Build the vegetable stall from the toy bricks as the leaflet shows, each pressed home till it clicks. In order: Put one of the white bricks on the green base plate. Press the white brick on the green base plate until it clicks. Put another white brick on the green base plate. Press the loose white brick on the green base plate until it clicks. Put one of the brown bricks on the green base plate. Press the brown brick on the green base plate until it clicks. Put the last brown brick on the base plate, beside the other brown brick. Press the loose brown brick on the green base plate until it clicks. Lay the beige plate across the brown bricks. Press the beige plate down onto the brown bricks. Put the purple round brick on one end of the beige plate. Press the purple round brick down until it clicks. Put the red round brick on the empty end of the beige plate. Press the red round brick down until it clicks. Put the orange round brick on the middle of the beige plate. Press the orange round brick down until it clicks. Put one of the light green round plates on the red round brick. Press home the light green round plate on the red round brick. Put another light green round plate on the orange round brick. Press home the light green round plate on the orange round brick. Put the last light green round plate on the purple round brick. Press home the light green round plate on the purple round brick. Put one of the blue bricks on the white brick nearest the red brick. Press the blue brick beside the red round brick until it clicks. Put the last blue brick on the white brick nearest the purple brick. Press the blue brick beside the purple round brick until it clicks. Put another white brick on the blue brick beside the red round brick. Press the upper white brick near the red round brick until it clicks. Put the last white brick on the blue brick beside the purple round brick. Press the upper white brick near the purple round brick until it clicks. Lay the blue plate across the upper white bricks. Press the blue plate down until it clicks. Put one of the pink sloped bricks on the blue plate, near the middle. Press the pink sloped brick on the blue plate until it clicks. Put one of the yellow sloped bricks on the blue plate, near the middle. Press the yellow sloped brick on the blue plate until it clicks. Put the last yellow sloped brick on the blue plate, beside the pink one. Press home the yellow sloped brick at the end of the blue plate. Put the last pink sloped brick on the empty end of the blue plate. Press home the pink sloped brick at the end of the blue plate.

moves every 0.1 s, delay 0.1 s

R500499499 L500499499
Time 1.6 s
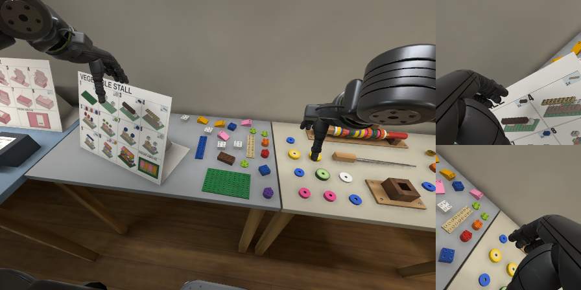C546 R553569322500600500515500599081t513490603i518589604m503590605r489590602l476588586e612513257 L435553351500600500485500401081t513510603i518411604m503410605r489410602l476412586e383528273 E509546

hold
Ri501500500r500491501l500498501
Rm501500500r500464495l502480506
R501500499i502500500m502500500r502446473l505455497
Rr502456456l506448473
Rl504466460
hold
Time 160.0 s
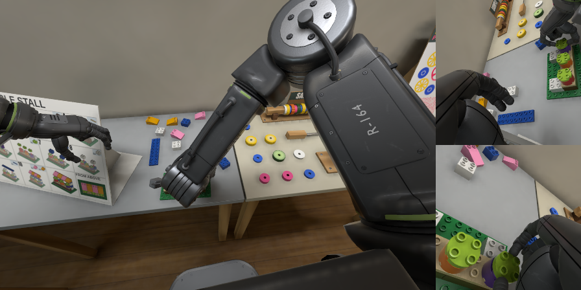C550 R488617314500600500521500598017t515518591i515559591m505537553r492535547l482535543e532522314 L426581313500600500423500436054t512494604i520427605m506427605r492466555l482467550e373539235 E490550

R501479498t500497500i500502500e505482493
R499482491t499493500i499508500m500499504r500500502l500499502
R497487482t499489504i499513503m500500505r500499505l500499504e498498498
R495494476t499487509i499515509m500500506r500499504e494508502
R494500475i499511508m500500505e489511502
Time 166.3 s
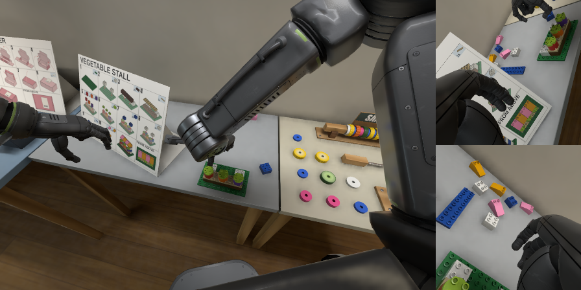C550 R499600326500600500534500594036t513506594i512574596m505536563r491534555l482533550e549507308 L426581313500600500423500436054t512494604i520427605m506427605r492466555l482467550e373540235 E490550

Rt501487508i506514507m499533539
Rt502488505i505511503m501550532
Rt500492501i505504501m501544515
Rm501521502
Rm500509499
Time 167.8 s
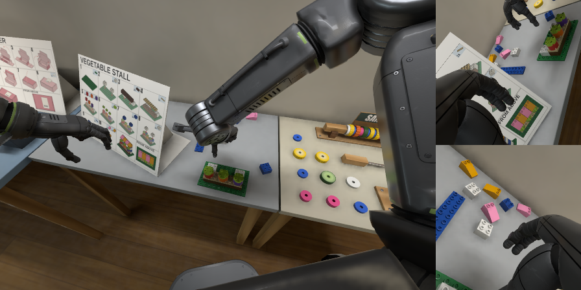C550 R504602340500600499540501592059t513504605i520575605m505576605r491534555l482533550e553511311 L426581313500600500423500436054t512494604i520427605m506427605r492466555l482467550e373540235 E490550

R524511571501509500500t500502501i500495500m500493500r500500499l501500499e513527515
R525511572501509500500t500502500i500499500m500499500r501500500l501500500e514534517
R525512573501510500500t500505500i500499500m500498500r500500499e511537517
R526512573501510500500t500510499i500496500m500497499r500501498l500500498e509544518
R526513573501509500500t501516499i499492500m500492499r500500497l500500498
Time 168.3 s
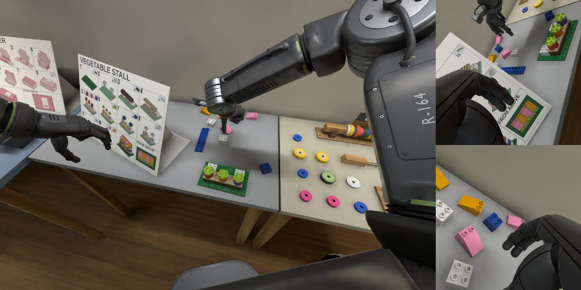C550 R511606365500600499550501587054t513505605i520572605m505572605r492534555l482533550e557520315 L426581313500600500423500436054t512494604i520427605m506427605r492466555l482467550e373540234 E490550

R526515572501509500500t500498499i500502500m500502500r500500501l500500501
R523519565502508500500t500495500i500504500m500503501l500500502e490548513
R520523556502507500500t499490500i501507500m500506501r500500502e485549511
R514526539502505500500i500503500r500500501
R509526522
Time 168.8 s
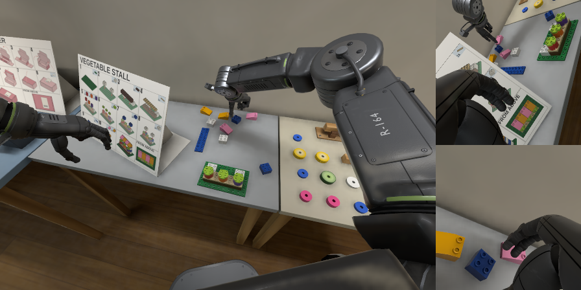C550 R521614393500600499560501580055t512506605i520573606m505573606r492534555l482533550e555541322 L426581313500600500423500436054t512494604i520427605m506427605r492466555l482467550e373540234 E490550

R504519509
R502511503501501501500
hold
hold
hold
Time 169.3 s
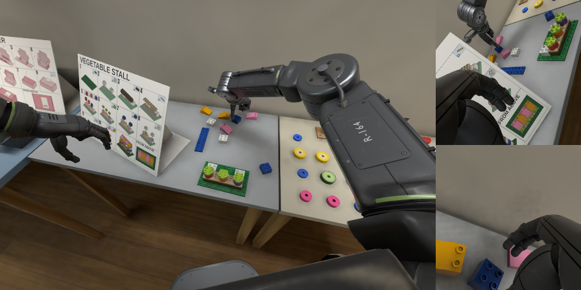C550 R521619396500600500561500579056t512505605i520574606m505573606r492534555l482533550e553546322 L426581313500600500423500436054t512494604i520427605m506427605r492466555l482467550e373540234 E490550

hold
R501506498i500499500m500498500
R500513498t500503500i500496500m500495500
R500519498e497519502
R500519499i500496500m500495500e500522501
R501515499t500503500i500496500m500495500e499518501
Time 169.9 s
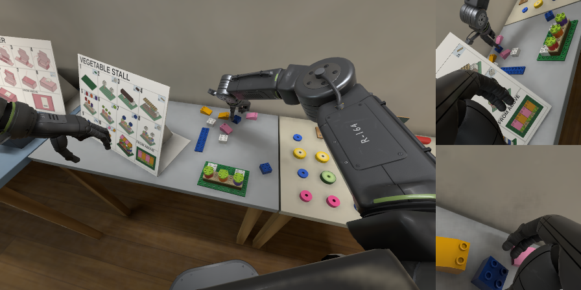C550 R521622395500600500561500579051t512506605i520571606m505569606r492534555l482533550e552548323 L426581313500600500423500436054t512494604i520427605m506427605r492466555l482467550e373540234 E490550

R502510499i500496500m500495500e500513500
Rt500503500i500495500m500494500
Rt500503500i500495500m500494500
Rt500503500i500494500m500494500
Rt500504500i500494500m500494500
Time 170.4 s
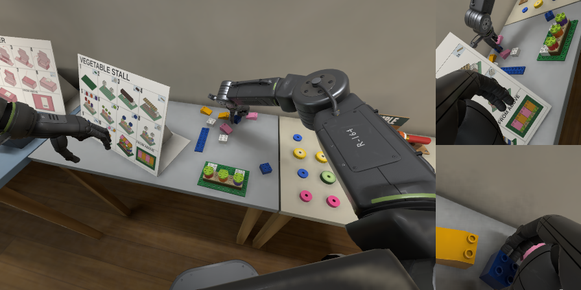C550 R521627395500600500561500579039t512511605i520563606m505561606r492534555l482533550e553552323 L426581313500600500423500436054t512494604i520427605m506427605r492466555l482467550e373540234 E490550

Rt500504500i500494500m500494500
Rt500505500i500494500m500494500
Rt500506500i500494500m500494500
Rt500501499i500494499m500499499
R501497499t500507499i500497499m500496498
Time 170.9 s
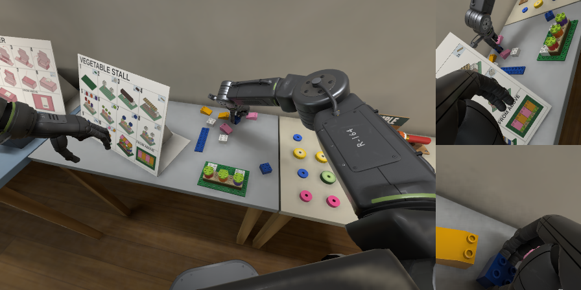C550 R521626395500600500561500579029t513514605i520555606m505554607r492534555l482533550e553552323 L426581313500600500423500436054t512494604i520427605m506427605r492466555l482467550e373540234 E490550

R501488499t501517497i499494498m500493497r500500498l500500498
R500475498500499500500t502526494i499491497m500489496
R499459494500496500500t503526493i499489496m500488495r500500497l501500498
R497448489500491500500t502526493i498488496m499487494l501500498
R492445477500480500500r500500498e530458493
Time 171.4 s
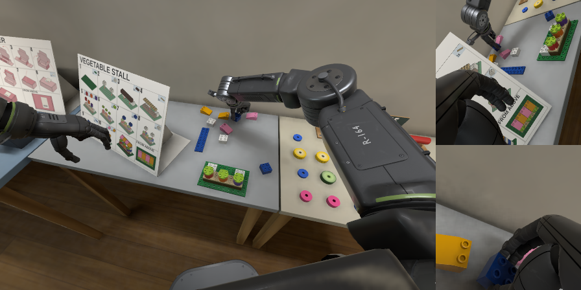C550 R521619395500600500559500581026t513516605i520555605m506554606r492534553l482533548e557546322 L426581313500600500423500436054t512494604i520427605m506427605r492466555l482467550e373540234 E490550

R487450466500470500500r500500498l500500498
R483463456500461500500r500500498l500500498
R482476450499457500500
R481487448499455500500m500487495r500500498l500500498e539484486
R480494448499454500500e536490486
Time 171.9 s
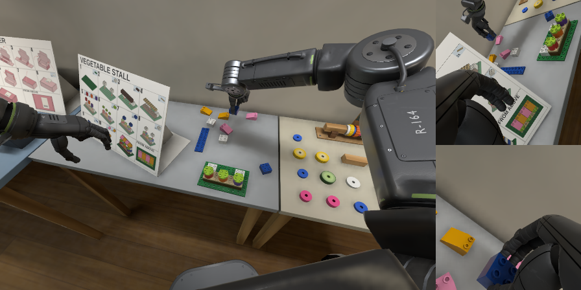C550 R516604383500600501526499597026t512515605i519555605m504554605r492533550l482533546e570535319 L426581313500600500423500436054t512494604i520427605m506427605r492466555l482467550e373540234 E490550

R479498447499453500500e532494487
R479500447499453500500r500501498l500501499e528497488
R479500447500453501500e524498489
R479500447500453501500e521498490
R479500447499453501500e515498492
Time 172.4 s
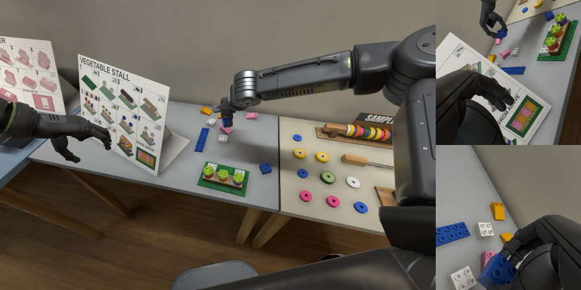C550 R507602361501600500459500591026t512515605i519555605m504554606r492534548l482534544e583531313 L426581313500600500423500436054t512494604i520427605m506427605r492466555l482467550e373540234 E490550

R479500447499453500500r499501499l500501499e511497494
R479501447499453500500e505497497
R480503448500454501500e500498499
R481507452500457501500
R483512458500462501500
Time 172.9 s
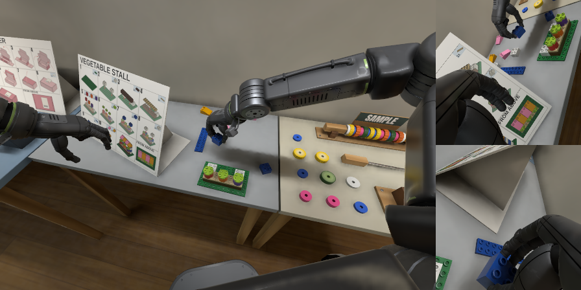C550 R499603341501600500413501550026t512515605i519555605m505554606r491535547l482535543e586530311 L426581313500600500423500436054t512494604i520427605m506427605r492466555l482467550e373540235 E490550

R488518469499472501500
R492521480499483501500
R496517490499491501500
R499510495
hold
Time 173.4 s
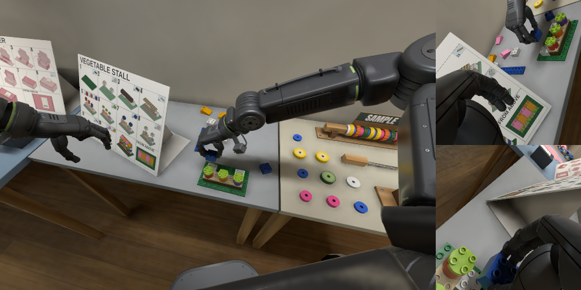C550 R495609331500600500402500521026t512515605i519555605m505554606r491535547l482535543e584534313 L426581313500600500423500436054t512494604i520427605m506427605r492466555l482467550e373540234 E490550

R501501498500500500500
hold
hold
hold
R500505499500501500500
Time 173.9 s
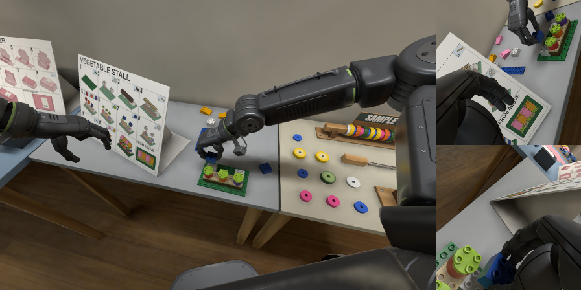C550 R495610331500600500402500521026t512515605i519555605m504554606r491535547l482535543e584534314 L426581313500600500423500436054t512494604i520427605m506427605r492466555l482467550e373540234 E490550

R500511499
R500516499500502500500
R501518499
R501518498
R500518497
